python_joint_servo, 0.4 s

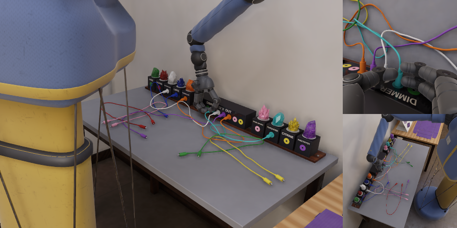R joints 80 28 -121 82 -75 -4 82, 699 -312 42, -21 -30 -93, 39 85 -37, 4, tips 0 -15 158, 15 9 160, -15 13 160. Torso joints 918. Base. Camera -837 -649 723, 86 30 -41, 34 -94 2
arm.servo_j([1.391, 0.496, -2.111, 1.439, -1.315, -0.078, 1.436])
arm.gripper.move(0.004)
arm.move_thumb(0.000, -0.015, 0.158)
arm.move_index(0.015, 0.009, 0.160)
arm.move_middle(-0.015, 0.013, 0.160)
torso.move(0.918)
base.move(0.000, 0.000, 0.000)

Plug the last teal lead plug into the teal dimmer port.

arm.servo_j([1.392, 0.496, -2.111, 1.435, -1.315, -0.077, 1.435])
arm.gripper.move(0.020)
arm.move_thumb(0.000, -0.022, 0.159)
arm.move_index(0.015, 0.020, 0.160)
arm.move_middle(-0.015, 0.020, 0.160)
base.move(0.000, 0.000, 0.001)
